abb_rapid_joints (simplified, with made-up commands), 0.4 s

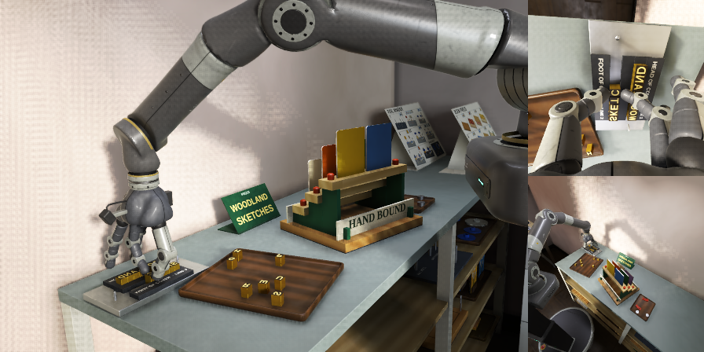R joints -17 69 -33 66 21 62 -14, 768 -9 928, 5 -2 -100, 92 -39 6, 19, tips 0 -23 176, 30 98 175, 0 18 177, -30 95 176. Torso joints 901. Base. Camera 293 763 1297, 27 -94 -21, -96 -26 -5
MoveAbsJ [-17.1,68.5,-33.0,65.5,20.9,62.0,-13.6], v10, fine, tool0;
g_MoveTo 18.5;
Set_thumb [0.0,-23.4,175.6];
Set_index [30.3,98.3,175.3];
Set_middle [0.0,18.5,177.1];
Set_ring [-30.3,94.8,176.3];
Set_torso [900.9];
Set_base [0.0,0.0,0.0];

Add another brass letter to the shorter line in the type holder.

MoveAbsJ [-16.7,66.3,-32.9,66.5,19.3,63.6,-15.8], v60, fine, tool0;
g_MoveTo 27.5;
Set_thumb [0.0,-24.4,175.6];
Set_index [30.3,101.1,173.9];
Set_middle [0.0,26.0,178.6];
Set_ring [-30.3,98.3,174.8];
